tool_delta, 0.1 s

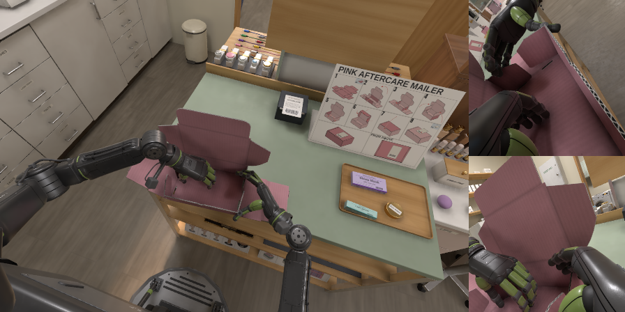R 42 656 296, -89 38 24, 13 -29 95, 96, tips 15 -30 110, 21 108 122, 4 111 122, -9 109 121, -28 104 102. L -91 712 354, 0 100 8, -99 -2 15, 74, tips 15 -3 124, 21 -92 126, 4 -91 126, -12 -91 121, -28 -93 108. Base. Camera 1580, 5 83 55, 100 -5 0

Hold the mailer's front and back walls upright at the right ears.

R494498508500500502500t501503502i500501500m500500500r496499500l500500500 L502501507497501501501t500500500i501497499m500501500r500500500l500500500 B500500500
